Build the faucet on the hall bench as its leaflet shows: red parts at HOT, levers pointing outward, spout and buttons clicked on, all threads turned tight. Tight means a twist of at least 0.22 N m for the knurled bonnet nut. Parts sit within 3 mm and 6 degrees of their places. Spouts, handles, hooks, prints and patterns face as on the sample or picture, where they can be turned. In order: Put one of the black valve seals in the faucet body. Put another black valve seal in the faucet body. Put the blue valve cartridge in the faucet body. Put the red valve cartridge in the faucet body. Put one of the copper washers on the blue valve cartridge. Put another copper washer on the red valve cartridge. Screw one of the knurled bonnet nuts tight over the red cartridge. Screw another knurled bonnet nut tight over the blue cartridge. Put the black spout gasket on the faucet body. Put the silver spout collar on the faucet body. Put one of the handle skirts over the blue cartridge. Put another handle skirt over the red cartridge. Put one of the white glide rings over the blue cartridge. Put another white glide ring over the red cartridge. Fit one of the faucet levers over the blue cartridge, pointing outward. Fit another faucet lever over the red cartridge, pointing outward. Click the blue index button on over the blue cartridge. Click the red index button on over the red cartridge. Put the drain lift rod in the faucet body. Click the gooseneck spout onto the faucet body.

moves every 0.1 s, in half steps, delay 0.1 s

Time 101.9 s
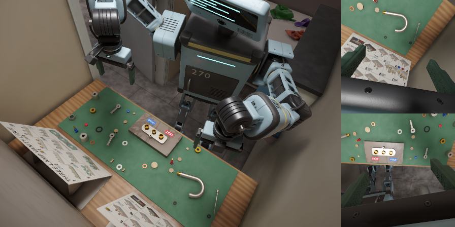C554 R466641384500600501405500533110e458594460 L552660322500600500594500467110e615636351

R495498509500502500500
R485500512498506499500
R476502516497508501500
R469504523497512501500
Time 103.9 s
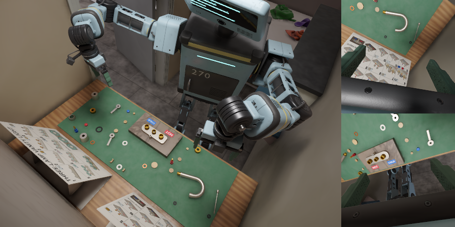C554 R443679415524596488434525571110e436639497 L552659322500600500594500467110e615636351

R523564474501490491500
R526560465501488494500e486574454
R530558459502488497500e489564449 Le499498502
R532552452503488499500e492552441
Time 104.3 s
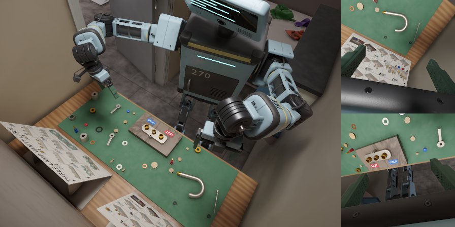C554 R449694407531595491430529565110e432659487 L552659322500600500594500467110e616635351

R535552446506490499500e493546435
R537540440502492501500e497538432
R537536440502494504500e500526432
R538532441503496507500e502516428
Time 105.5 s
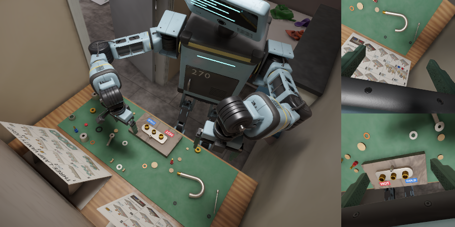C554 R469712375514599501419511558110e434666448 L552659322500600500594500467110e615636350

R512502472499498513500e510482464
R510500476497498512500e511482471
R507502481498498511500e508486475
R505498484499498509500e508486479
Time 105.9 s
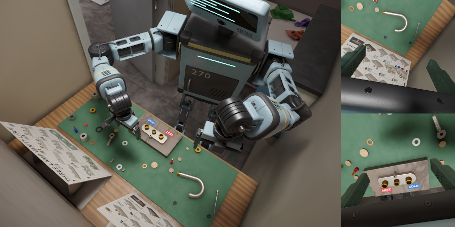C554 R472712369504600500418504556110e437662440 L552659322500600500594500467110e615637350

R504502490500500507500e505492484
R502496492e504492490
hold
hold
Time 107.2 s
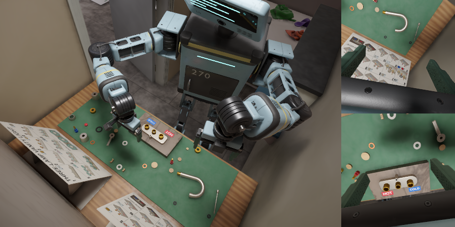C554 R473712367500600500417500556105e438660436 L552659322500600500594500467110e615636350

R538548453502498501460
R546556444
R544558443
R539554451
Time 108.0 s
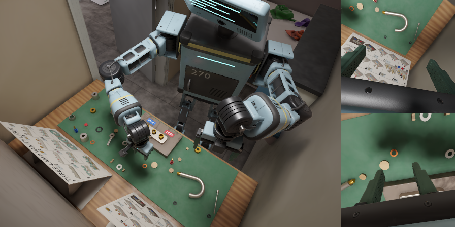C554 R487732350500600500416500554050e452670417 L552659322500600500594500467110e615636350

hold
L500500500
hold
hold
B499497497
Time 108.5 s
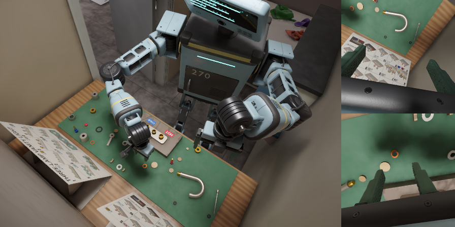C554 R487733349500600500416500554050e452671417 L552659322500600500594500467110e615636350

B500491492
B501485487
B502479482
B502474477
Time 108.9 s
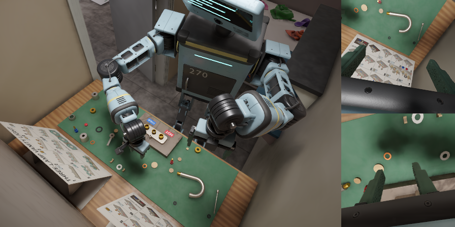C554 R478733354500600500418499557050e445671423 L542659324500600500593500464110e606636351

B502470473
B502467470
B502465468
B502465468
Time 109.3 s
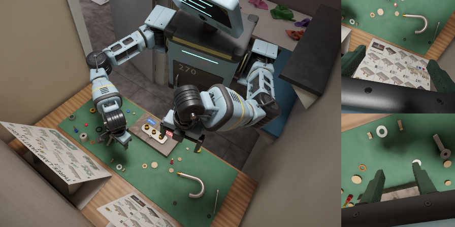C554 R456733367500600500423499564050e429671439 L517659332500600500590500456110e583636352

B502465468
B502466469
B502468472
R500500500 B501472475
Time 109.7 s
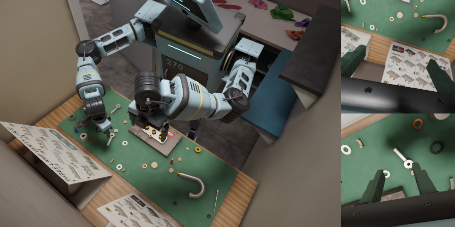C554 R434733383500600500430500571050e414671456 L492659342501600500585500448110e560636356

B501477479
B501482483
B501488488
B501494494
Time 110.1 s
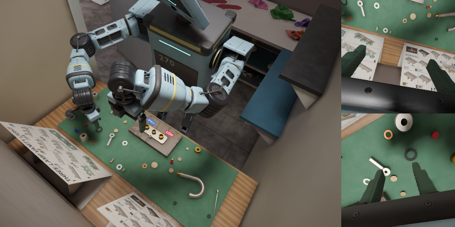C554 R423733392500600500433500574050e408671466 L479659348501600500583499444110e549636359

hold
hold
hold
hold
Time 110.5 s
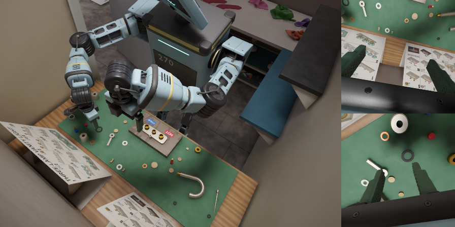C554 R423733393500600500434500575050e406671468 L478659349500600500582500443110e546636359

hold
hold
hold
L503502499500500500460
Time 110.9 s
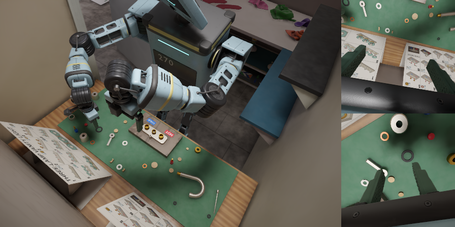C554 R422733393500600500434500575050e406671468 L478659349500600500582500443110e546636359

L510510495500500500460e516500493
L521522485500500500460e533498485
L541540471500500500460e558498475
L559560461500500500460e578500468
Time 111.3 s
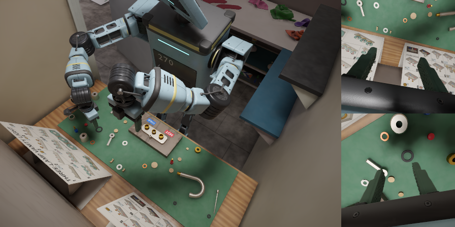C554 R422734393500600500434500575050e407671468 L482664346501600500582499443060e553636356

L568568457500500500469e589498470
L572572455e587516473
L572574455e580534476
L570572454e574538482
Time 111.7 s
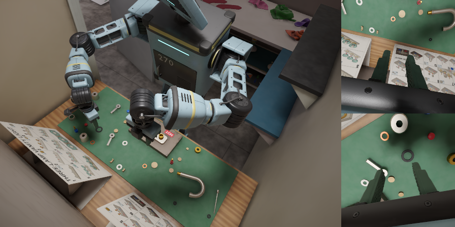C554 R422733393500600500434500575050e406671468 L498680337501600500582500443029e571640350

L571574452e569538486
L573574453e569538491
L572574455e567536494
L572574455
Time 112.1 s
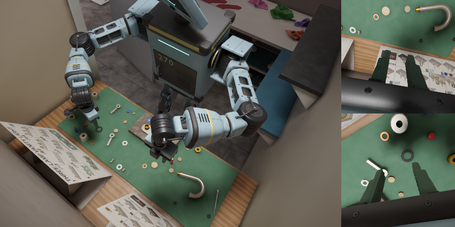C554 R422733393500600500434500575050e406671468 L513696327501600501582500443029e586648348

L570574454
L571572452
L573574453
L572576455
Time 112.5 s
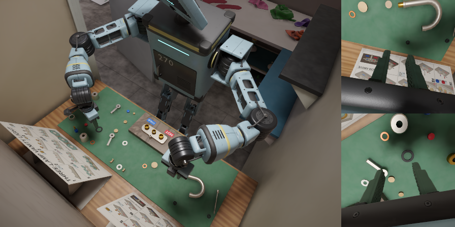C554 R422733393500600500434500575050e406671468 L529712317501600501582500443029e598655349

L572574455
L572574455
L572574455
L572574455
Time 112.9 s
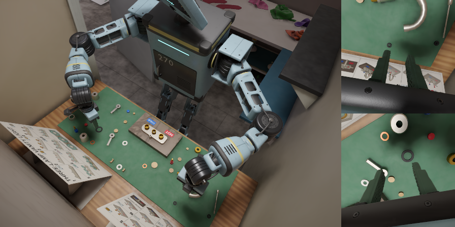C554 R422733393500600500434500575050e406671468 L543726309501600501582500443029e605660351

L572574455
L570574454
L570574454
L568572457
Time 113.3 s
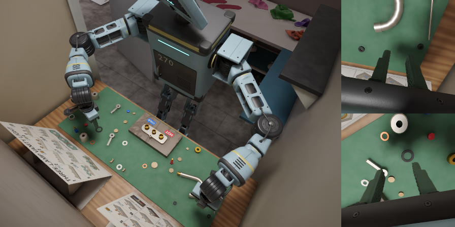C554 R422733393500600500434500575050e406671468 L558742300501600501582500443029e609667353

L560566464e493522503
L548558471
L528542482
L511532493
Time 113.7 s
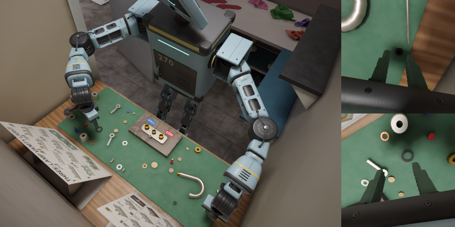C554 R422733393500600500434500575050e406671468 L570755292501600501582500443029e608672353

L501514498
hold
L500500500
hold
hold
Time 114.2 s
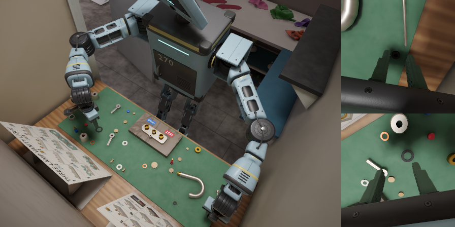C554 R422733393500600500434500575050e406671468 L571758292501600500582500443029e606674353

L495504497
L489512495
L490522496
L497528498
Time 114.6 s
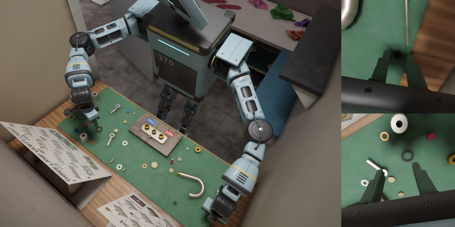C554 R422733393500600500434500575050e406671468 L569760291501600500582500443029e603676353

L500524500
L500516500
hold
hold
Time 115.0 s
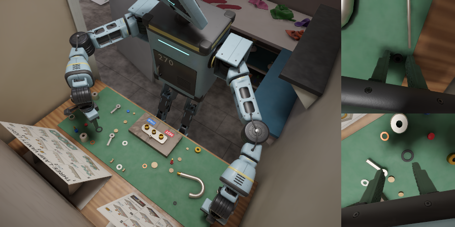C554 R422733393500600500434500575050e406671468 L570763291500600500582500443029e602678353

hold
hold
L500502500
L500498500
hold
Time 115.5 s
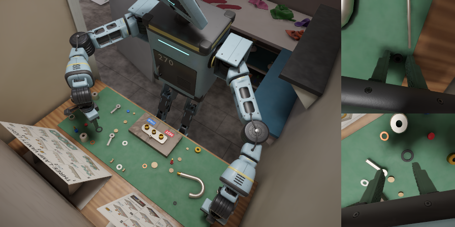C554 R422734393500600501434500575050e406671468 L569763291501600500582500443029e602678353

L498496499
L500498500500500500481
hold
L500500500
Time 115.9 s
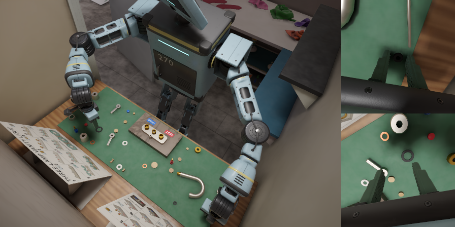C554 R422733393500600500434500575050e406671468 L569763291501600500582500443019e602678353

hold
hold
hold
L498486503
L493474512
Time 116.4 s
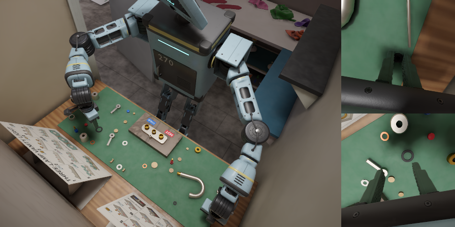C554 R422733393500600500434500575050e406671468 L569763291501600500582500443016e602678353

L478468536
L461472563e539472505
L450476582
L446480589500500500500
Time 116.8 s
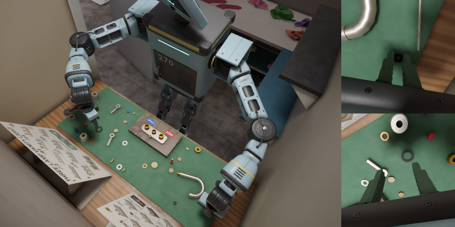C554 R422733393500600500434500575050e406671468 L563756301501600500582499443016e611672354

L445484590
L444480588
L443480589
L442482591e493492496
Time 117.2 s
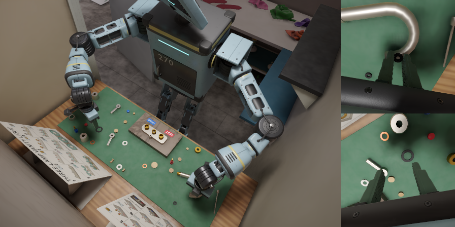C554 R422734393500600501434500575050e406671468 L551752320501600500582499443016e613670355

L443482589
L443482589
L445482590
L445482590
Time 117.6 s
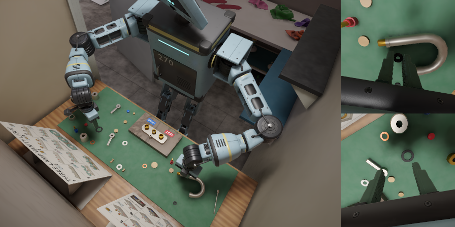C554 R422733393500600500434500575050e406671468 L540749337501600500582499443016e611670354

L443480589500500500500e458502488
L443482589e449502487
L443482589e442506488
L445482590e435510491
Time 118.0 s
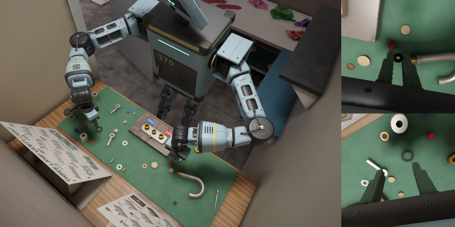C554 R422733393500600500434499575050e406671468 L527744358501600500582499443016e599671351

L443480589e429510494
L445480586e427508497
L453488577
L461496563
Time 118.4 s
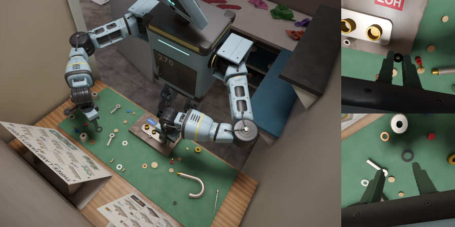C554 R422733393500600500434500575050e406671468 L515740377501600500582499443016e583674350

L476508539
L490516517
L498514503
hold
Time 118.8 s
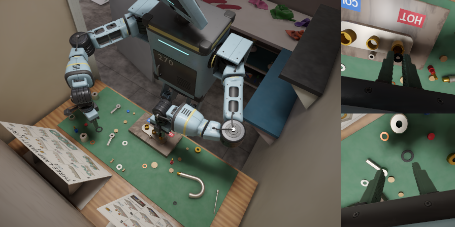C554 R422734393500600501434500575050e406671468 L511742384501600500582499443016e578676351

hold
hold
L502506504
L503512507499502502500
L503516507
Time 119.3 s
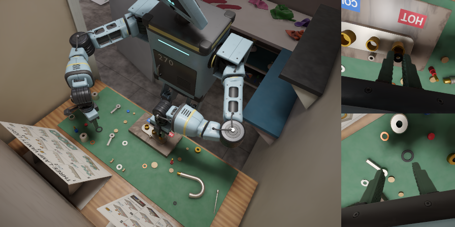C554 R422733393500600500434500575050e406671468 L511742384501600500582499443016e578676351

L501514503
L500510500
L500508500
hold
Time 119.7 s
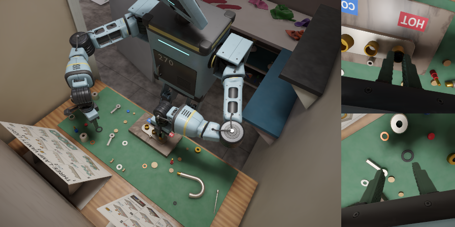C554 R422733393500600500434500575050e406671468 L511745385500600499582499442016e578678351

hold
hold
L500510500
L500518500
L500524500
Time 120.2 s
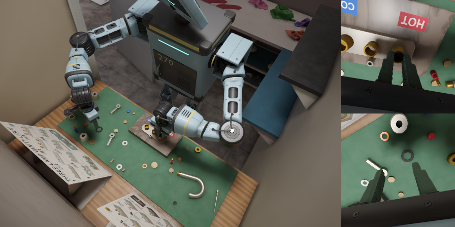C554 R422733393500600500434500575050e407671468 L511746385500600499582499442016e578678351

L500530500
hold
L500532500
hold
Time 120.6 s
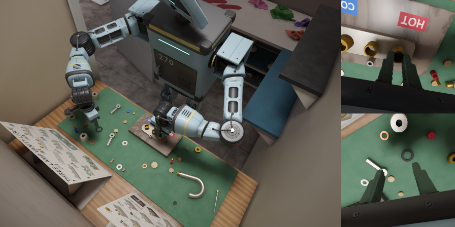C554 R423734393500600501434499575050e407671468 L511746385500600500582499442016e578678352

hold
L500516500
L500504500
L500500500
L500500500500500500510
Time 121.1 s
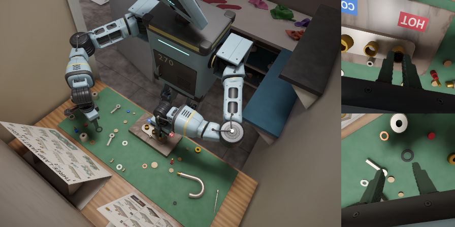C554 R422734393500600501434499575050e406671468 L511746385501600500582499442016e578679351

hold
hold
hold
R497504501500500500474 L500498500
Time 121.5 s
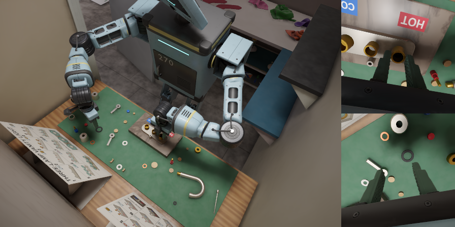C554 R422733393500600500434500575050e406671468 L511745385501600500582499442026e578679351

R487506502 L502488497e502486497
R472510504 L504480486500500500503
R446518507500498500500 L509486459
R423526511 L516500428
